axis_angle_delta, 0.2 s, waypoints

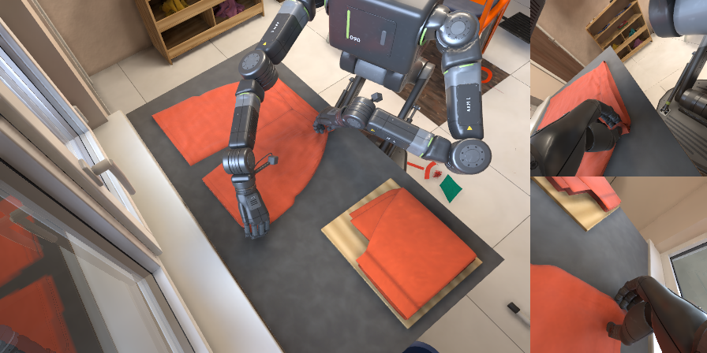R 707 -2 17, 19 -10 -98, 41 91 -2, 36, tips 15 21 124, 20 77 126, 4 68 126, -12 71 121, -28 70 109. L 283 3 16, 0 -1 -100, 25 97 -1, 0, tips 15 -57 119, 21 -69 125, 4 -73 125, -12 -64 121, -28 -70 110. Base. Camera 980 333 1009, -37 -36 -86, -59 80 -8

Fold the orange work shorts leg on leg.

right position: -0.2 -0.6 -0.4; rotation: -0.85 0.53 -0.07 0.6; gripper: 2.8; thumb: 0.0 0.4 0.0; index: 0.1 -0.5 0.0; middle: 0.0 -0.6 -0.1; ring: 0.0 -0.5 0.0; little: 0.0 -0.5 0.0
left position: -0.1 0.1 -0.3; rotation: 0.90 0.40 -0.16 0.6; thumb: 0.6 -2.6 -1.9; index: -0.1 2.1 -0.7; middle: 0.0 1.2 -0.3; ring: 0.0 -0.4 0.1; little: 0.0 0.0 0.0
base: 0.0 0.0 0.0
